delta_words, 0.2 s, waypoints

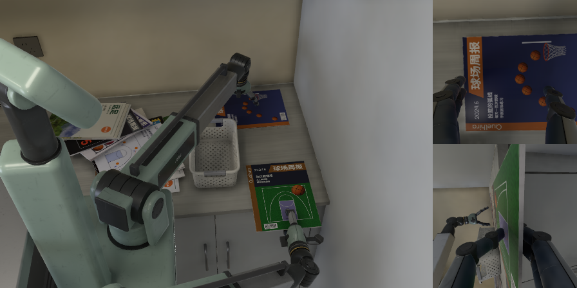R 195 1337 954, -9 23 97, 2 97 -22, 0, tips 0 -7 145, 12 7 146, -12 7 146. L 46 1299 1443, -3 97 25, 100 3 2, 126, tips 0 75 146, 12 -74 147, -12 -75 146. Camera 1341, -2 73 69, 100 2 0

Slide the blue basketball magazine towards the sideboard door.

R right 0 open 1t500523486i500482490m500482491 L left 25 down 6 away 14 tipaway 0t500500500m500500500
